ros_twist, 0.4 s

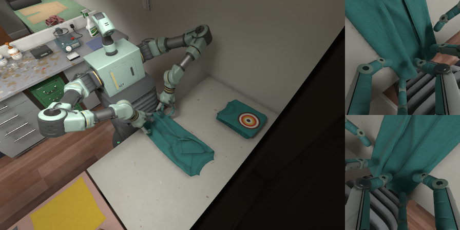R 363 -68 55, 1 40 -92, 1 -92 -40, 51, tips 0 -34 147, 29 17 146, -29 17 146. L 362 56 57, 1 -39 -92, 1 -92 39, 51, tips 0 34 146, 29 -17 147, -29 -17 147. Base. Camera 933 -335 901, -48 39 -78, 68 73 -6

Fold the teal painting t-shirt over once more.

right_twist: {linear: {x: 0.153, y: -0.011, z: 0.032}, angular: {x: -0.16, y: -0.02, z: 0.00}}
right_gripper: {position: 0.051}
right_thumb: {thumb_x: 0.000, thumb_y: 0.000, thumb_z: 0.000}
right_index: {index_x: 0.000, index_y: 0.000, index_z: 0.000}
right_middle: {middle_x: 0.000, middle_y: 0.000, middle_z: 0.000}
left_twist: {linear: {x: 0.153, y: 0.018, z: 0.032}, angular: {x: 0.15, y: -0.04, z: 0.00}}
left_gripper: {position: 0.051}
left_thumb: {thumb_x: 0.000, thumb_y: 0.000, thumb_z: 0.000}
left_index: {index_x: 0.000, index_y: 0.000, index_z: 0.000}
left_middle: {middle_x: 0.000, middle_y: 0.000, middle_z: 0.000}
cmd_vel: {linear: {x: 0.000, y: 0.000}, angular: {z: 0.000}}
